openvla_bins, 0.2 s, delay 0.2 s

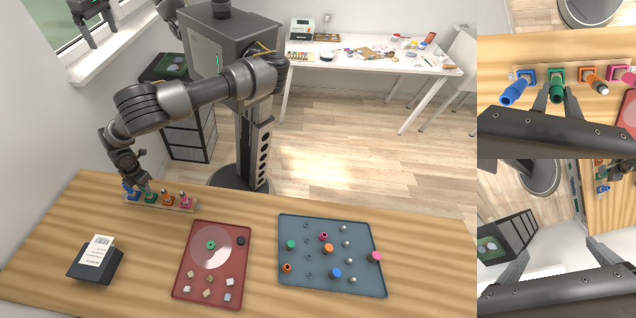R -462 -419 729, -4 58 82, -23 79 -57, 110. L -385 120 872, 2 63 78, 90 33 -29, 27. Base. Camera 1646, -2 -63 -78

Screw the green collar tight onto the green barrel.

128 128 128 128 128 128 255 128 128 128 127 102 96 98 128 128 128
